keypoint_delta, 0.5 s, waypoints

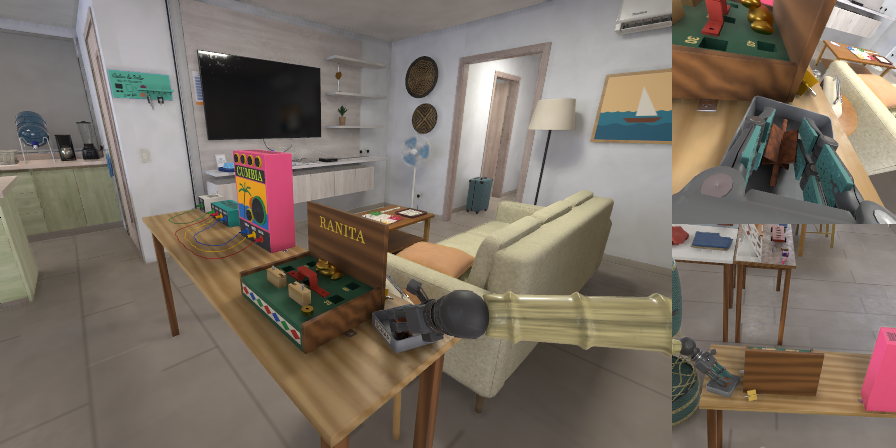R 164 455 653, -29 57 77, 93 0 36, 34. Base. Camera 432, 0 30 95, 100 0 0

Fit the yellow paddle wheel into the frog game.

R500498501489499495512500503 B500500500
